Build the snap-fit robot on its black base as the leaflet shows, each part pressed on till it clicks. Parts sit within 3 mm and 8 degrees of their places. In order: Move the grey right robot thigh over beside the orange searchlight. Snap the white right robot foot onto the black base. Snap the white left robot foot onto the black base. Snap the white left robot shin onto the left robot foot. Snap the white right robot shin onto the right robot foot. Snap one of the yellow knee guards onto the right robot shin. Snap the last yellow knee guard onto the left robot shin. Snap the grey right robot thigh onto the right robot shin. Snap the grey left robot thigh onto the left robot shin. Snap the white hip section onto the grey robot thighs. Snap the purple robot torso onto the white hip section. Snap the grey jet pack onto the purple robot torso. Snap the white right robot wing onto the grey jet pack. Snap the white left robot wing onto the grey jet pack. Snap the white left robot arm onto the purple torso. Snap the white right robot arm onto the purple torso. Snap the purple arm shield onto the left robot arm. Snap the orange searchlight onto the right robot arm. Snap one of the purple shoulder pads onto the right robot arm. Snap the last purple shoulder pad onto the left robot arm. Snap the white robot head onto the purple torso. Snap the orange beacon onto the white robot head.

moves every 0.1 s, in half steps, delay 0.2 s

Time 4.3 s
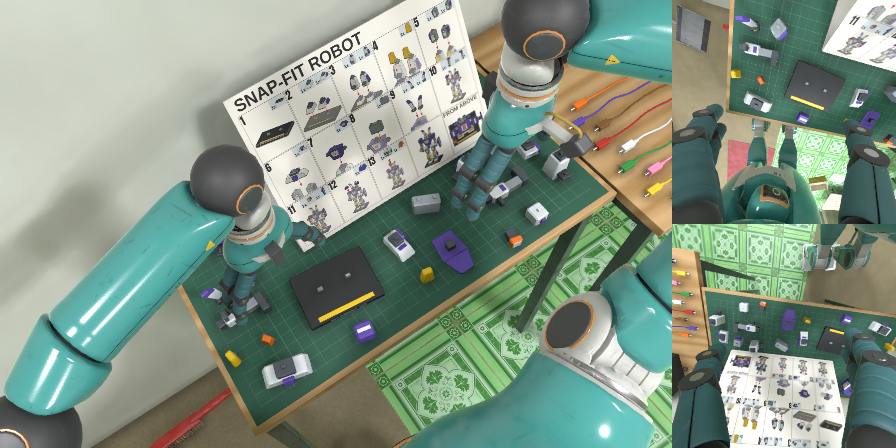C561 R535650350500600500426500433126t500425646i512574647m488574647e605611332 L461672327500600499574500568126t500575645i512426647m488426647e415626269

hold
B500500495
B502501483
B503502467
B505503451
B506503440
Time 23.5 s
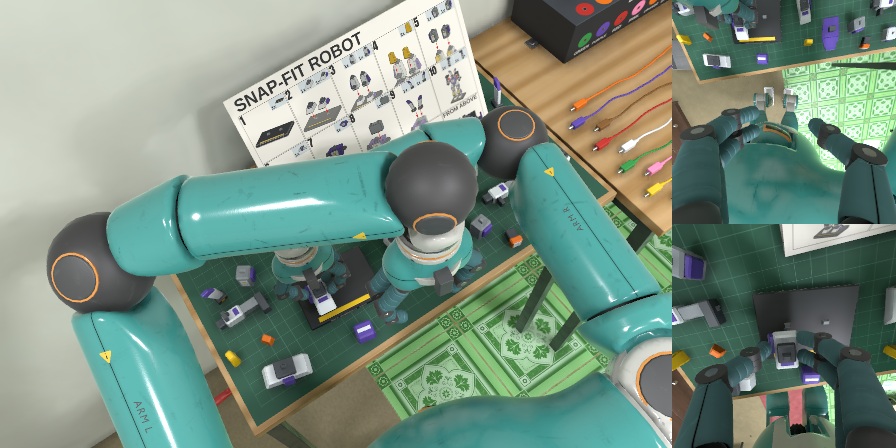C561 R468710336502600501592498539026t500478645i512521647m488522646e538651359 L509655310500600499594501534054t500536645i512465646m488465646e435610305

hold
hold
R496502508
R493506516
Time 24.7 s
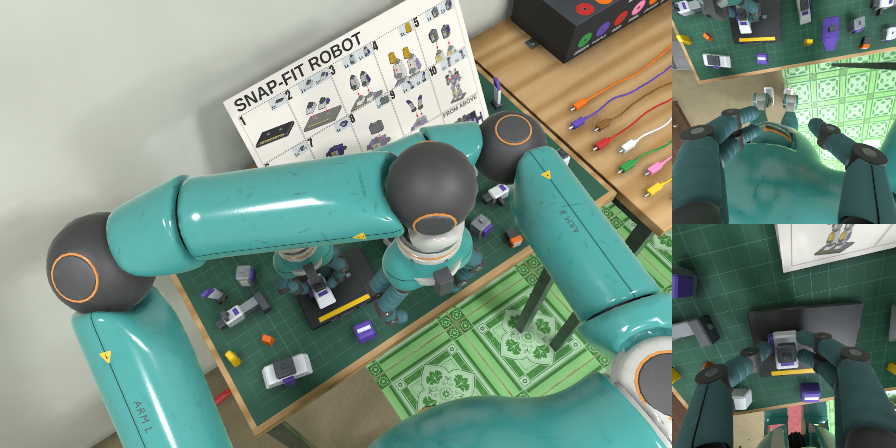C561 R467715341503600502592497540026t500478645i512521647m488522646e538654359 L509655310500600499594501534054t500536645i512465646m488465646e435610305

R500506500
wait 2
R500512500t500516494i500487496m500488496
R500518500t500523490i500481493m500482493
R502520500t500524490i500480493m500481494
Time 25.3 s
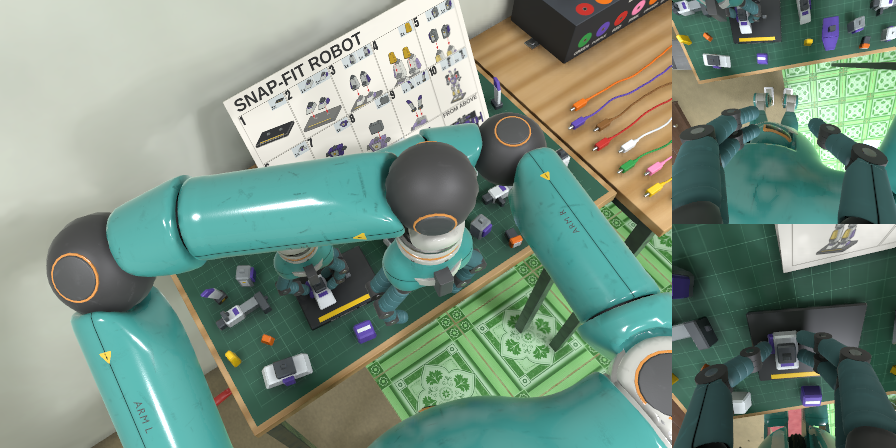C561 R466716341502600502592497540026t500478645i512521647m488522646e538654359 L509655310500600499594501534054t500536645i512465646m488465646e435610305

R502522500t500523490m500481494
R502524500m500482494
hold
hold
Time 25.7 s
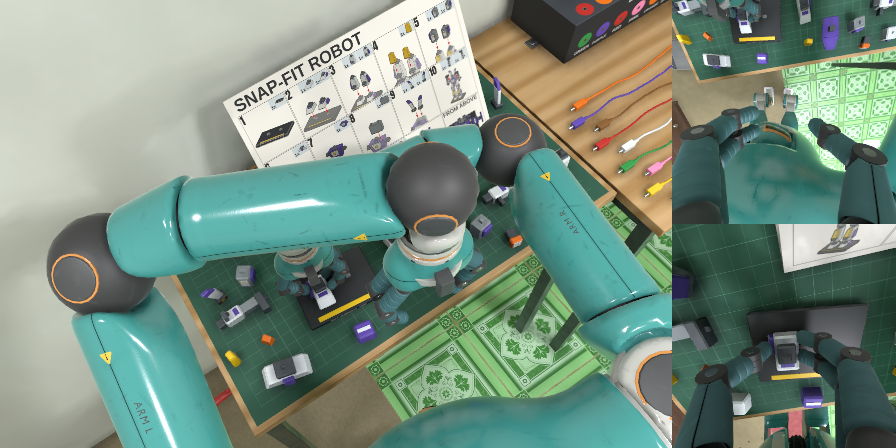C561 R466716341502600502592497540025t500479645i512521646m488522646e538655359 L509655310500600500594501534054t500536645i512465646m488465646e435610305

R502526500
R502528500498500498500
hold
hold
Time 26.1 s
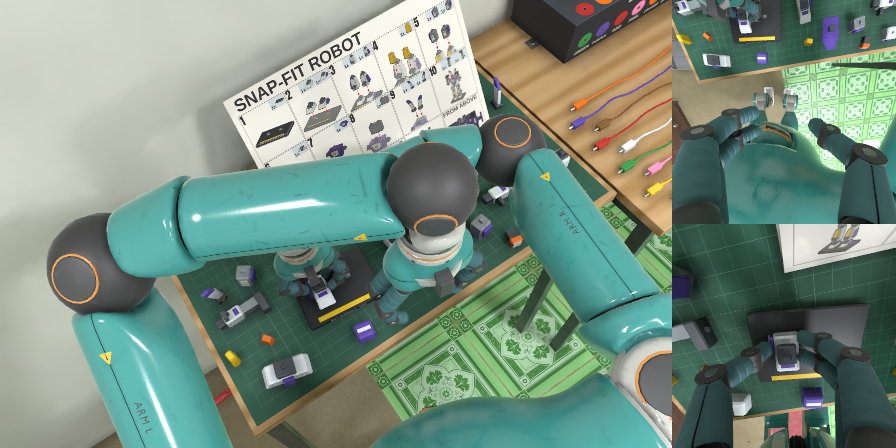C561 R466716341502600502592497540025t500479644i512521646m488522645e538655359 L509655310500600499594501534054t500536645i512465646m488465646e435610305

R502516500t500512496i500490497m500491498
R500506500t500500501i500499500m500499500
R500506500t500499500i500501500m500501500
R500506500t500497500i500502500m500502500
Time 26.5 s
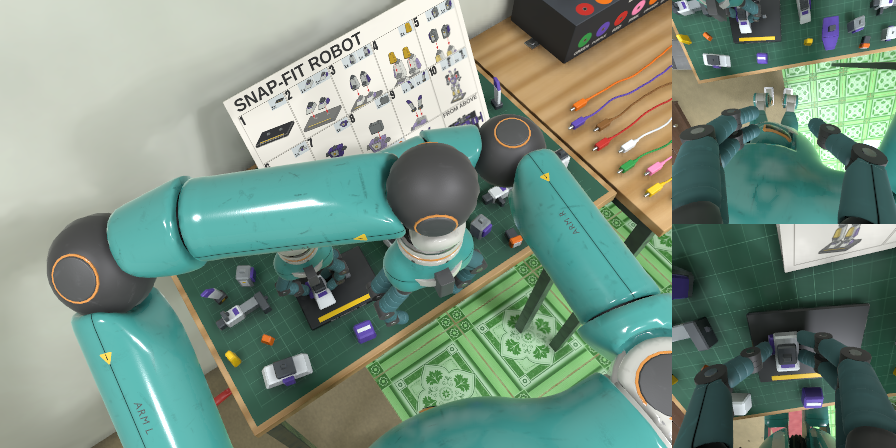C561 R466716341502600502592497540025t500479644i512521646m488522645e538655359 L509655310500600499594501534054t500536645i512465646m488465646e435610305

Rt500497500i500503500m500503500
R500502500t500498500
R500488500
R500474500t500499500i500502500m500499500
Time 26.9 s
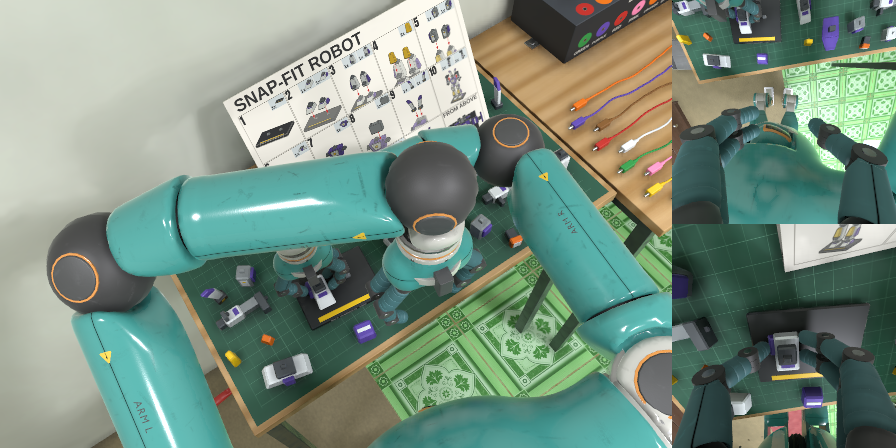C561 R466716341503600501592497540031t500476645i512524647m488525646e538655359 L509655310500600499594501534054t500536645i512465646m488465646e435610305

R500466500t500498500i500502500m500501500
R498468498m500501501
R488478493498498500500t500498501
R479492485
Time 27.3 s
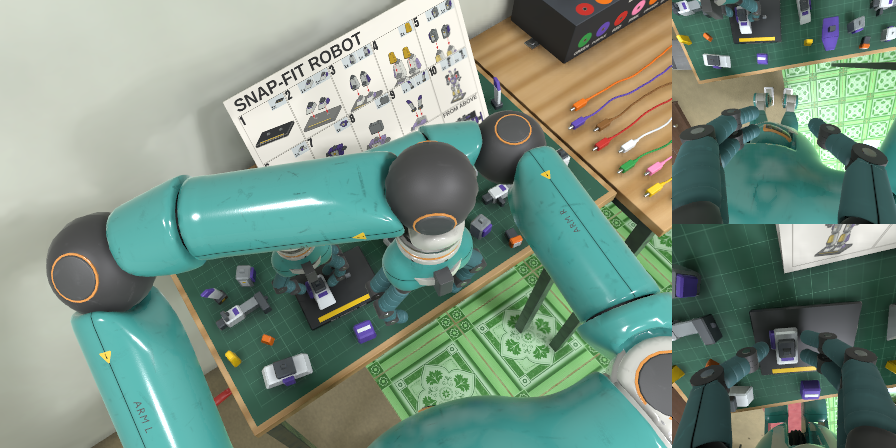C561 R466712341503600501592497540034t500474645i512526647m488525646e538653359 L509655310500600499594501534054t500536645i512465646m488465646e435610305

R479502483498496502500
R481508485t500499500
R488522493
R492532494
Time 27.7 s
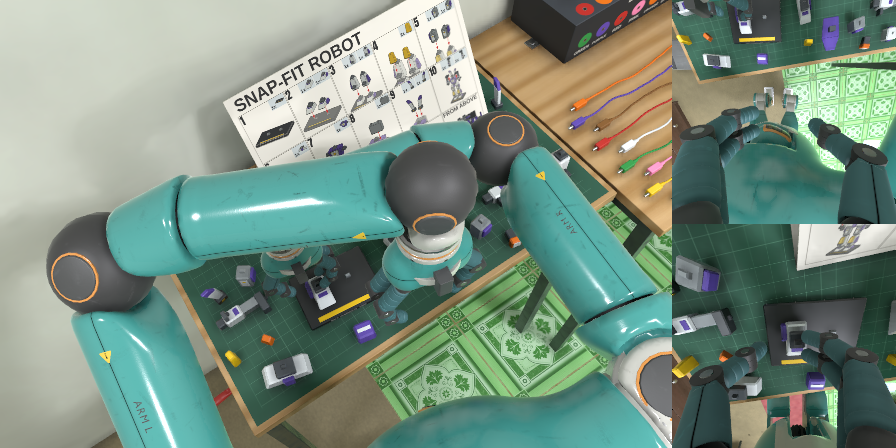C561 R463709338502600500591498541038t500472646i512527647m488527647e535652357 L508655310500600499594501534054t500536645i512465646m488465646e435610305

R494530496m500501500
R494534496
R496534498m500500501
R496534498i500499502m500499502
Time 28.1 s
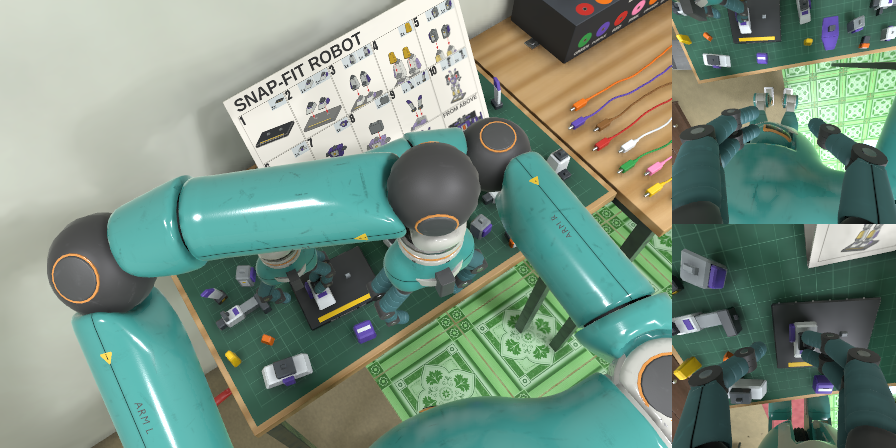C561 R461711337502600501591498542039t500472645i512528645m488527646e532653356 L509655310499600500594501534054t500536645i512465646m488465646e435609305

Ri500498502
Ri500497503
Rm500497503
Ri500496503
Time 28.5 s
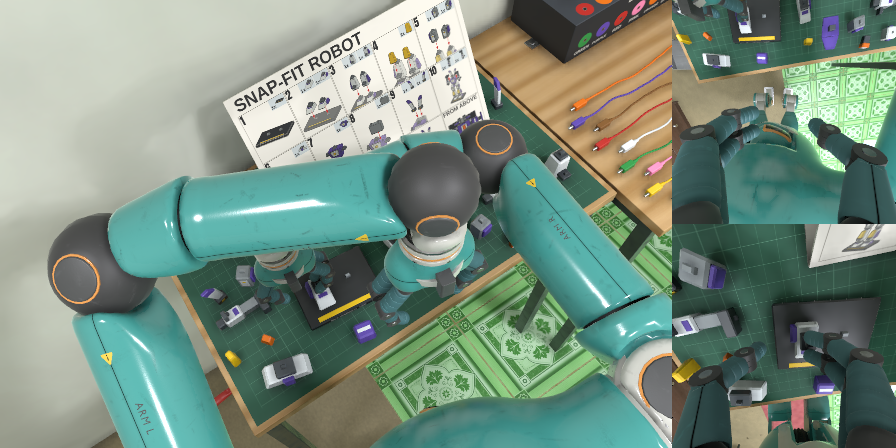C561 R461712337504600502591496542041t500471645i512530645m488529645e531653356 L509655310499600500594501534054t500536645i512465646m488465646e435610305

R498532500t500495500i500501503m500502503
R500518500i500502502
R500504500i500503502m500503502
R502492500m500504501
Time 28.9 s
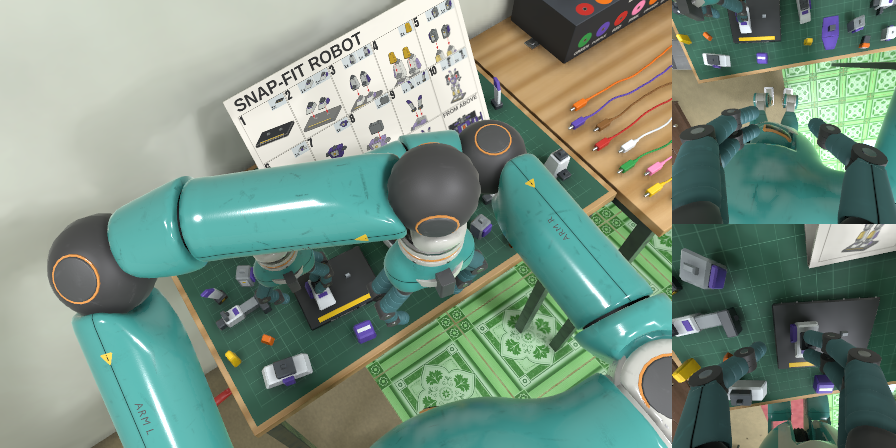C561 R461711337504600502591496542041t500471645i512530647m488529647e531652356 L509655310499600500594501534054t500536645i512465646m488465646e435610305

R506482502i500503501
R520472509498502502500i500501499m500502499
R541470520500508502500m500500498
R572476537500518502500e577482528
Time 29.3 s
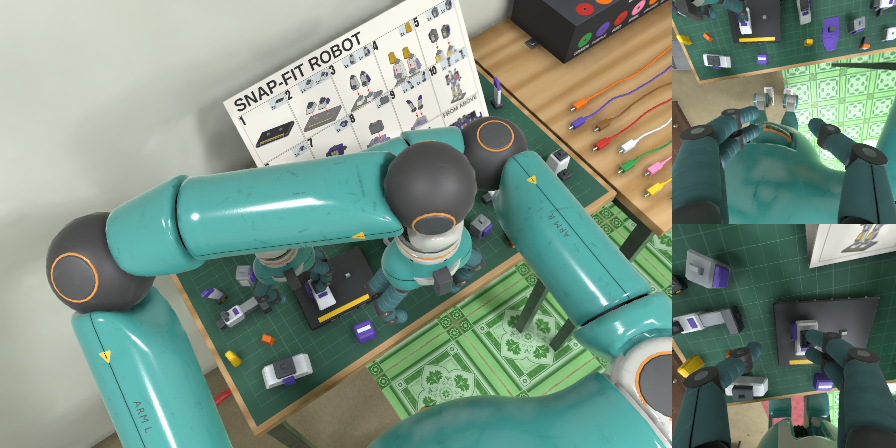C561 R461710337503600500591498542048t500467645i512532648m488533648e532652356 L508655311500600499594501534054t500536645i512465646m488465646e435610305

R596482548498528502500i500500499e602484531
R609486553498536500500e615486527
R611486555500542500500 L500500502
R611488555500546500500 L497496516
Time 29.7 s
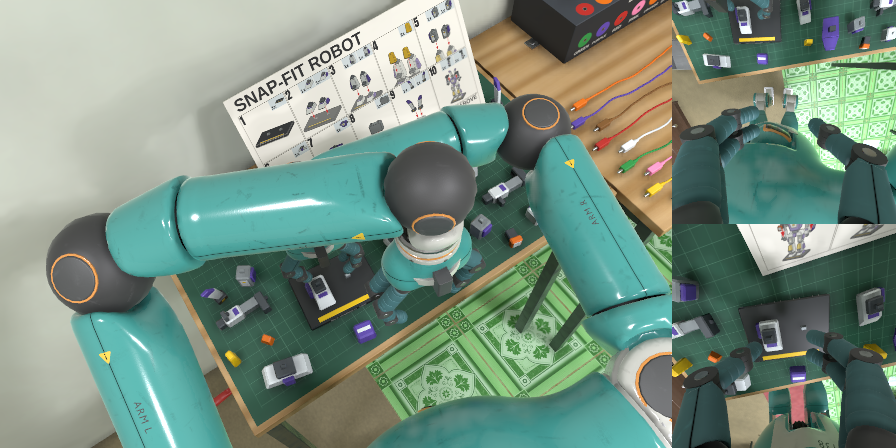C561 R475704344501600500595499530048t500467645i512532647m488532646e548648362 L508655310500600499594500534054t500536645i512465646m488465646e435610305

R611490553500546500500 L494498536500498500500
R611490555500548500500 L489530563500494500500
R609490555498550500500 L486564585500488500500
R609490555498550498500 L484584595500484502500
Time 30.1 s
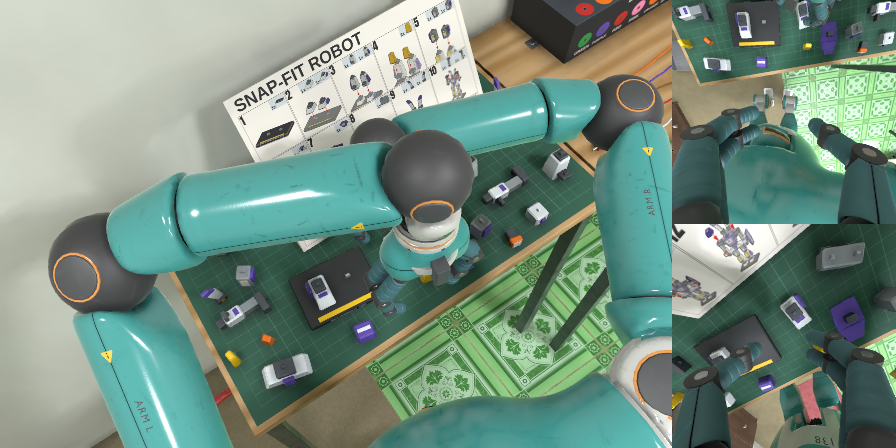C561 R499701356500600500600500497048t500467645i512532647m488533646e575646363 L508654314500600500594500534054t500536645i512465646m488465646e435611305

R609490553500550498500e598486463 L484588595500482502500e499548528
R609490553500550500500e594484458 L484590593500482500500e501548526
R609490553500550500500e586488454 L482590593500480500500
R611492555500548500500 L482592593500480502500
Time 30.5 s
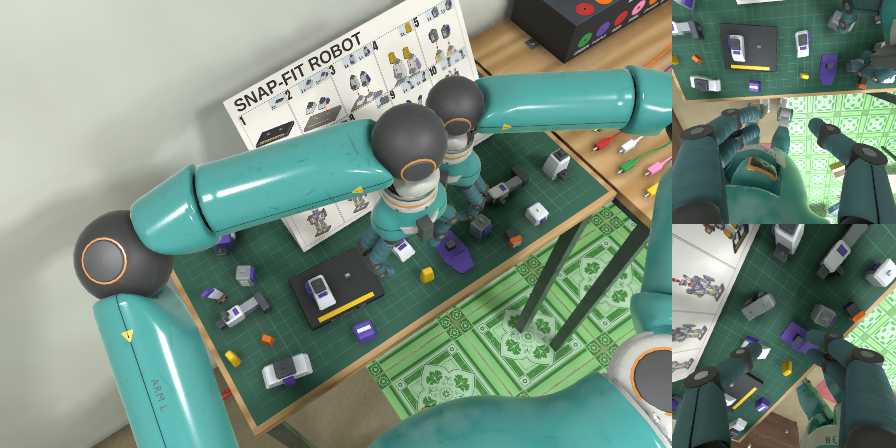C561 R523699368499600499592500460048t500467645i512532647m488533646e598644357 L505671334499600499590501544054t500536645i512465646m488465646e434621312

R611492555500546500500 L484590591502482502500
R609494555498544498500 L488586579502486502500
R609494555498540498500 L489580563502490500500
R600500549500532498500 L492566538502494500500
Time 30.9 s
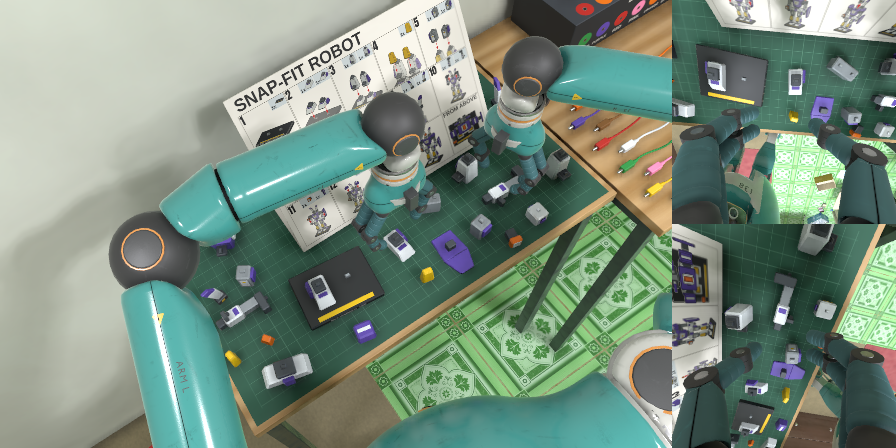C561 R547697380498600500571501430048t500467645i512532647m488533646e616643347 L502690353498600498582502557054t500536645i512465646m488465646e437633318

R586508542502524500500 L497550516
R555522527502514500500 L500526504
R529530513500506498500 L500508500
R508522506
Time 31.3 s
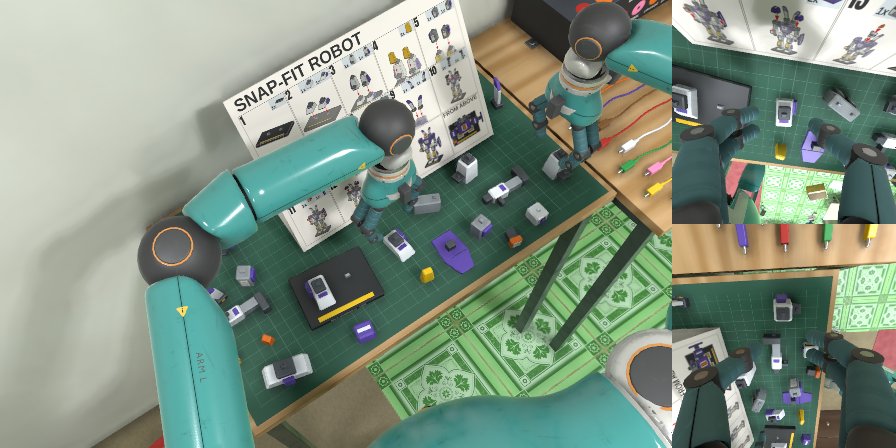C561 R569697390498600499551500414048t500467645i512532647m488533646e625642339 L500705363498600498579502561054t500536645i512465646m488465646e439642321

hold
hold
R500500500
hold
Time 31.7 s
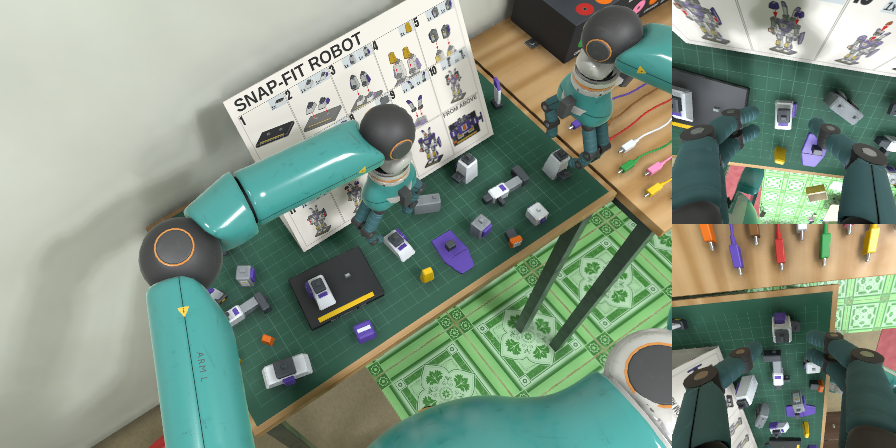C561 R573701392499600499549499413048t500467645i512532647m488533646e626643338 L500706363498600499579502561054t500536645i512465646m488465646e439642321

hold
L504504498498500500500t500495500i500505500m500505500
L508512494
L510522494
L508530498t500495500i500504500m500504500
L504534498498500500500t500484496i500512498m500512498
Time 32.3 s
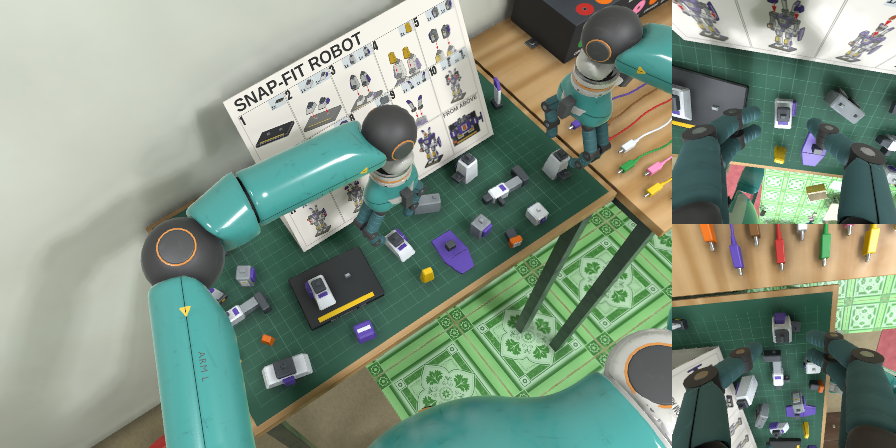C561 R573701392499600499549500413048t500467645i512532647m488533646e626643338 L501707362498600498579503561048t500533645i512468646m488468646e439643321

L500536498t500495499i500504499m500504499
L500534500t500503500i500499500m500499500
L500528500t500508502
L500520500i500496501m500496501
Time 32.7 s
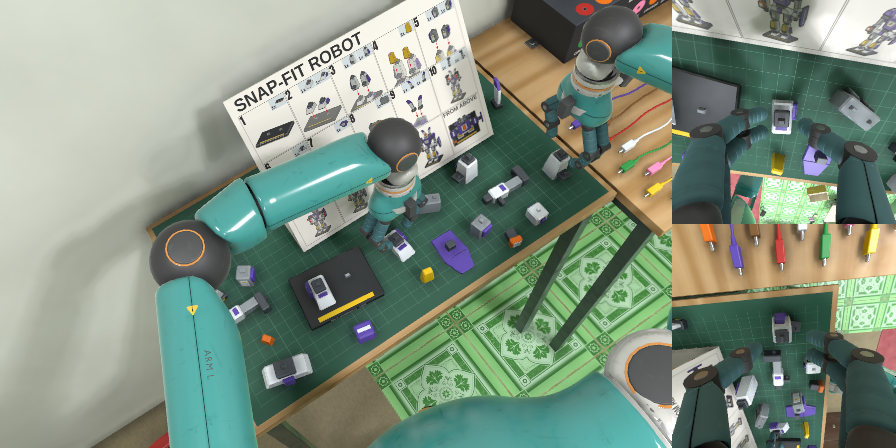C561 R573701392499600499549500413048t500467645i512532647m488533646e626643338 L502714362498600497579503561029t500522643i512476645m488476645e440647322

L500512500
L500506500
hold
hold
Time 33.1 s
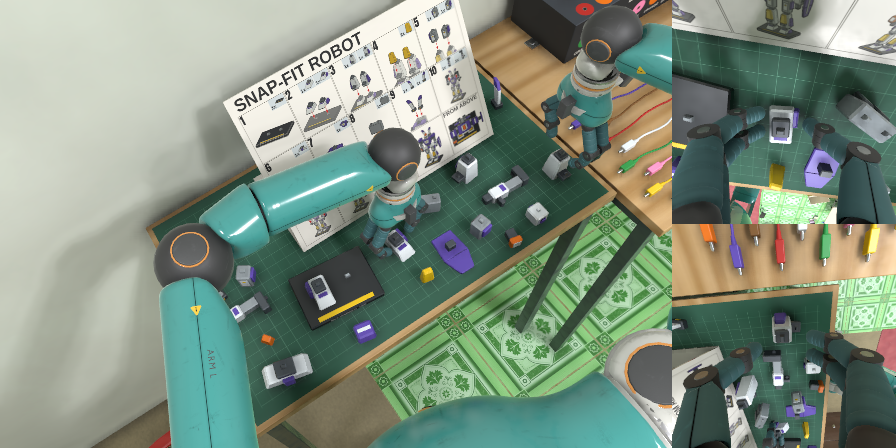C561 R573701392499600499549500413048t500467645i512532647m488533646e626643338 L502719362498600497579503561041t500530645i512471646m488471646e440649323

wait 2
Lt500495500i500504500m500504500
L500502500502500502500
Li500504500m500504500
L500500500500500500500t500495500i500504500m500504500
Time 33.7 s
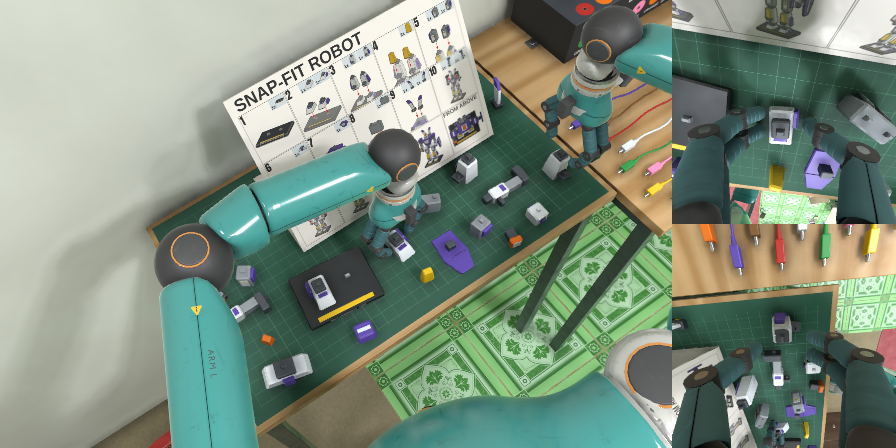C561 R573701392499600499549500413048t500467645i512532647m488533646e626643338 L502719362498600497579503561038t500528645i512472646m488472646e440649323

Lt500495500i500504500m500504500
Li500504500m500504500
Lt500499500i500499500m500499500
Lt500496498i500502499m500502499
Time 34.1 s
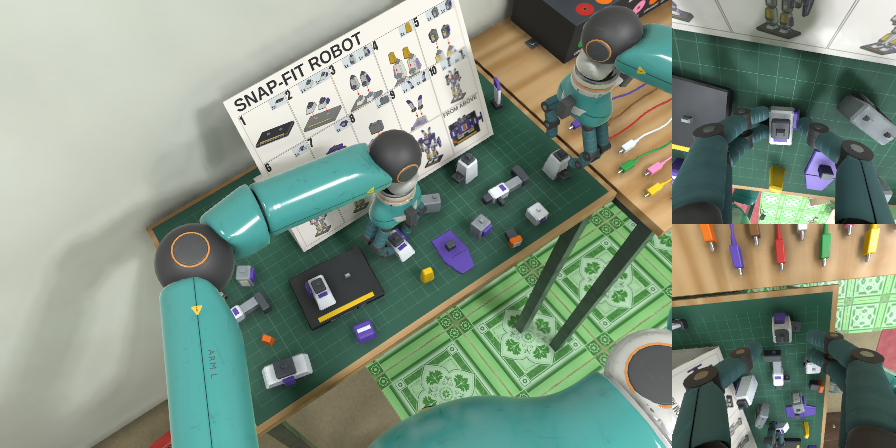C561 R573701392499600499549500413048t500467645i512532647m488533646e626643338 L502719362498600498579503561029t500523646i512477647m488477647e440649323

Lt500493497i500505498m500505498
Lt500490497i500508498m500508498
L500496500
L498474498
L490452490500502500500
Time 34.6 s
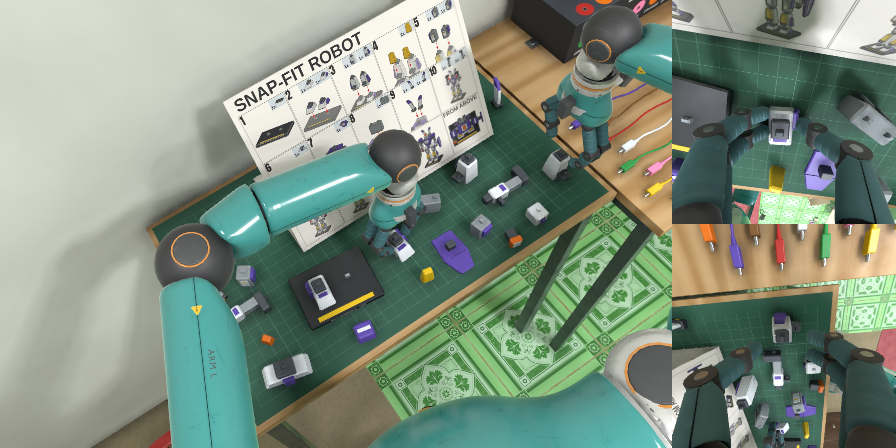C561 R573701392499600499549499413048t500467645i512532647m488533646e626643338 L502719362498600498579503561027t500521645i512477646m488477646e440649323

L460446468500512500500
L433456445502524500500e418464466
L423474437502528500500e412472460
L431494443500526500500e424486461
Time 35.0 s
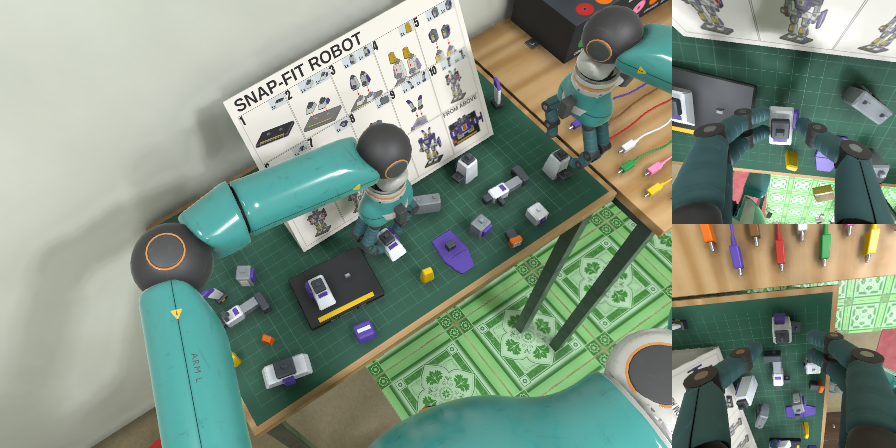C561 R573701392499600499549500413048t500467645i512532647m488533646e626643338 L496710357498600498583503556027t500521645i512477646m488477646e435644321

L452516462498516500500
L473528481
L490520494500502502500
hold
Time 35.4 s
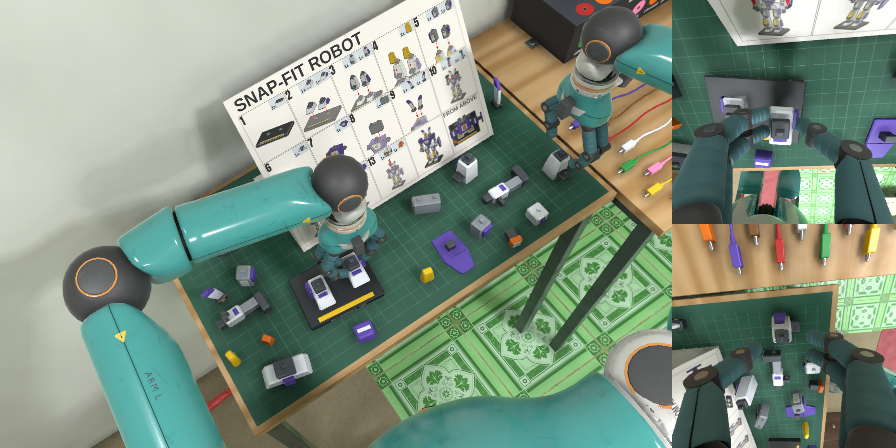C561 R573701392499600499549499413048t500467645i512532647m488533646e626643338 L483710347498600500591502542027t500521645i512477646m488477646e419641313

L500500500500500500500
L500500500
hold
hold
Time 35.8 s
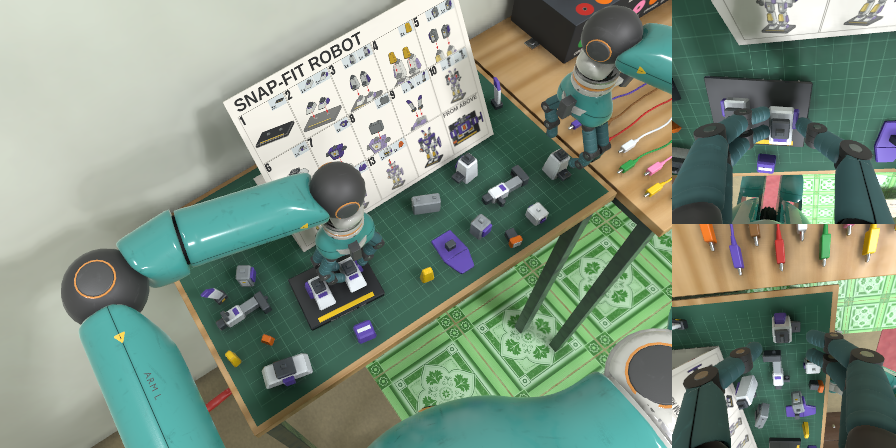C561 R573701392499600499549500413048t500467645i512532647m488533646e626643338 L482712346497600500591503542027t500521645i512477646m488477646e418642312

L496504500498500500500
L492508500
L492510500498500500500
L496510500
L498512500
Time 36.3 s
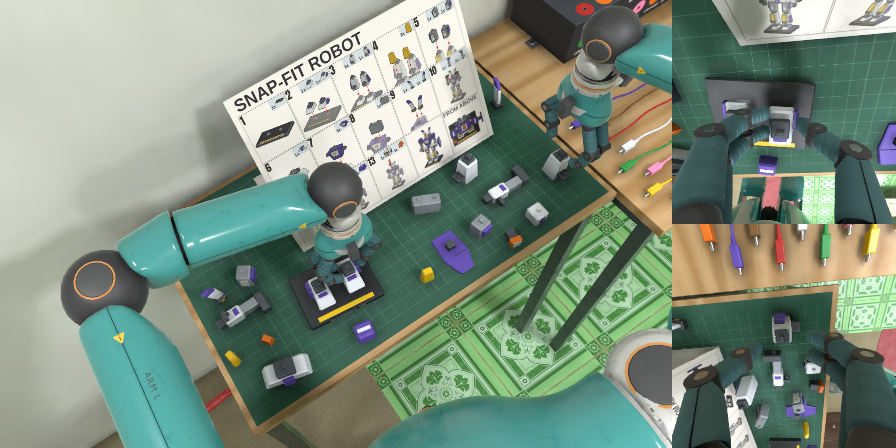C561 R573701392499600499549500413048t500467645i512532647m488533646e626643338 L481713346497600499591503542027t500521645i512477646m488477646e417643312

L500512500
L500512500
L500510500
L500506500
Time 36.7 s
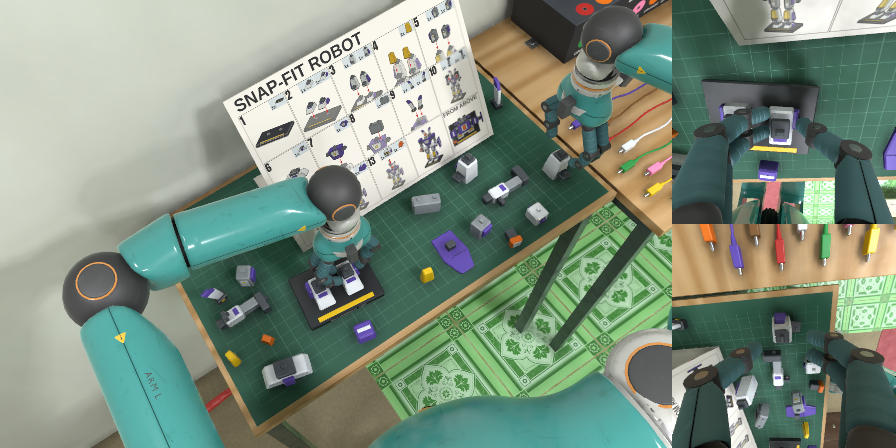C561 R573701392499600499549500413048t500467645i512532647m488533646e626643338 L481715347497600498591503542027t500521645i512477646m488477646e417644312

hold
hold
L500512500t500486495i500512497m500512497
L500518498t500480492i500516495m500516495
L500522498t500480491i500517494m500517494
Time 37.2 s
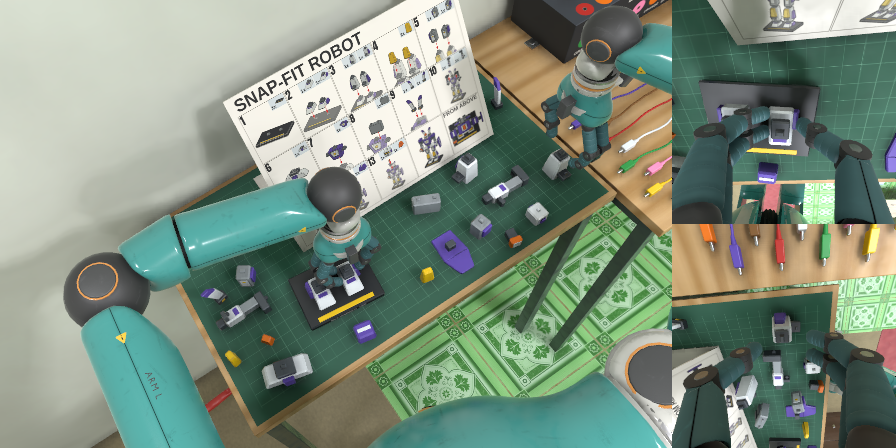C561 R573701392499600499549500413048t500467645i512532647m488533646e626643338 L481716347497600498591503542027t500521645i512477646m488477646e417645313

L498526498
L498526498t500480492m500517495
Li500517495m500517495
hold
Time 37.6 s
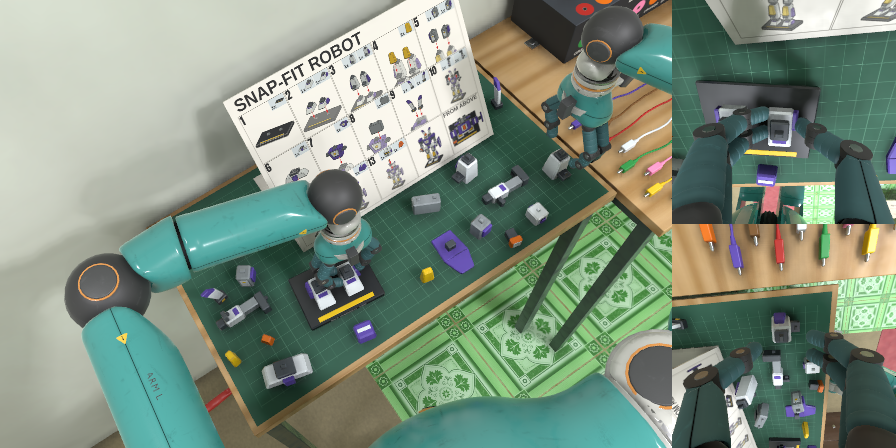C561 R573701392499600499549500413048t500467645i512532647m488533646e626643338 L481717347498600499591503542026t500520644i512477645m488477645e417646313

hold
R498518506498500498500t500505500i500495500m500496500 L500514500t500490497i500509498m500509498
R498534508496500494500 L500504500t500501500i500501500m500501500
R500540508t500505500i500495500m500496500 L500504500t500501500i500499500m500499500
R500536504498502498500t500505500i500495500m500496500 L500504500t500502500i500498500m500498500
R500526500t500505500i500495500m500496500
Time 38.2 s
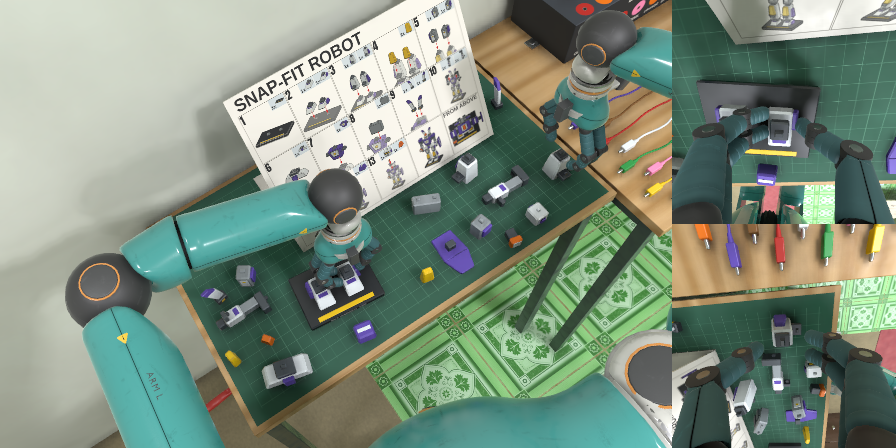C561 R573706393502600497549497413042t500470645i512529647m488530646e624645340 L481716347497600498591503542028t500521644i512476646m488476646e417645313

R500516500t500505500i500495500m500496500 L500500500i500499500m500499500
R500508500t500505500i500495500m500496500 L498486498
Rt500505500i500495500m500496500 L492472496
Rt500505500i500495500m500496500 L465462488i500501500m500501500
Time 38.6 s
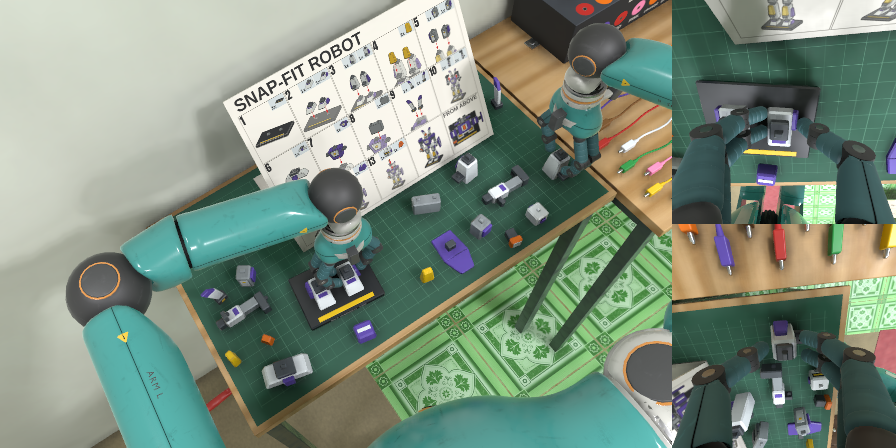C561 R573711393502600497548496413033t500475645i512524647m488526646e624646341 L481717347497600498591503542031t500523644i512474646m488475646e417646313

Rt500505500i500495500m500496500 L437458475t500503500i500500501m500500501
Rt500499500i500499500m500496500 L414462468t500504501m500499501
R500500500t500499500m500496501 L402470462t500504501e427480427
Rt500504499i500496499m500499500e498492500 L398474461i500499500e428484419
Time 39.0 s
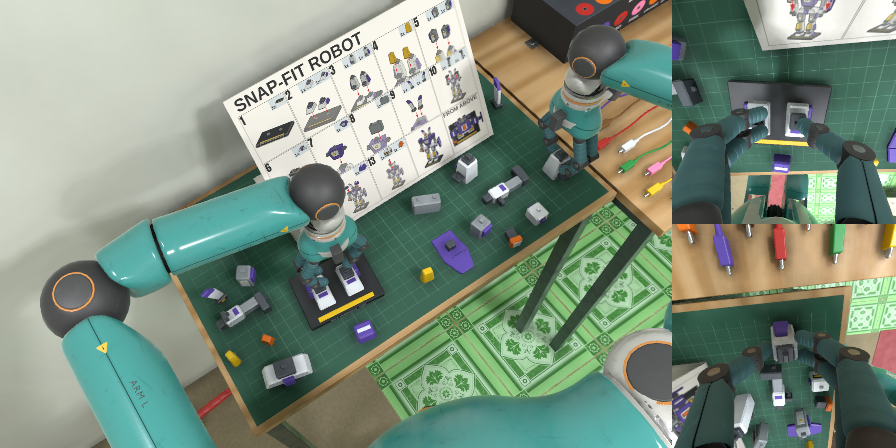C561 R573711393502600497549496413024t500480646i512520647m488522646e624646341 L474709344497600499591503542032t500523644i512474646m488475646e410642307

Rt500509497i500494498m500498499 L402476462e436490419
Rt500513496i500492498m500495498 L412480468e449494426
Ri500491497 L427484473t500501500e461494436
Rm500493498 L443488479e474492449
